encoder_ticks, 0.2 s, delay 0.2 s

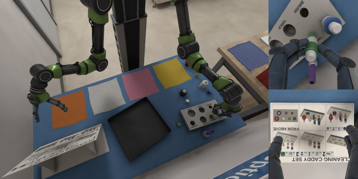R joints 64 12 117 9 -76 -145, 389 -656 1057, 55 0 -83, -8 100 -5, 126, tips 0 -75 146, 12 74 147, -12 74 147. L joints 2 34 67 -21 -68 -145, 722 278 931, -2 -1 -100, 82 57 -2, 17, tips 0 16 145, 12 -17 146, -12 -19 147. Torso joints 675. Base. Camera 765 -294 1738, -44 15 -88, 37 93 -3
2777,2182,3375,2148,1180,402,126,0,-75,146,12,74,147,-12,74,147,2071,2439,2807,1807,1271,397,17,0,16,145,12,-17,146,-12,-19,147,675,0,0,2048

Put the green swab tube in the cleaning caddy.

2777,2182,3375,2148,1180,402,126,0,-75,146,12,74,147,-12,74,147,2070,2437,2787,1803,1291,406,2,0,7,142,12,-12,144,-12,-11,144,675,0,0,2048
